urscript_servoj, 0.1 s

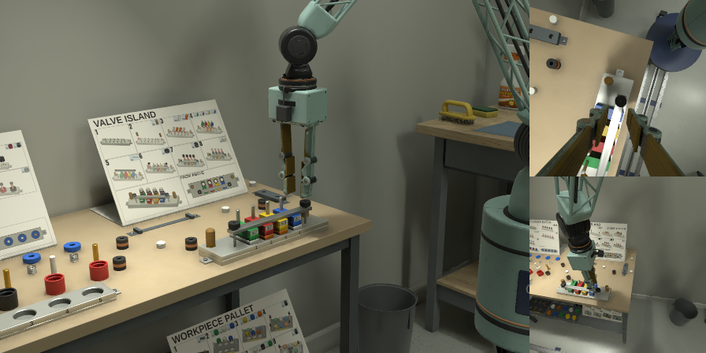R joints 74 22 118 0 40 135, 202 -599 129, 0 0 -100, 48 88 0, 40. Torso joints 21. Base. Camera 1758 -305 621, -93 -23 -28, -23 97 -2
servoj([1.2909, 0.3811, 2.0540, -0.0007, 0.7045, 2.3560])
rq_move(197)
set_torso([0.021])
set_base([0.000, 0.000, 0.0000])

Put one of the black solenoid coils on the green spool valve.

servoj([1.2585, 0.4107, 1.9954, 0.0008, 0.7315, 2.0422])
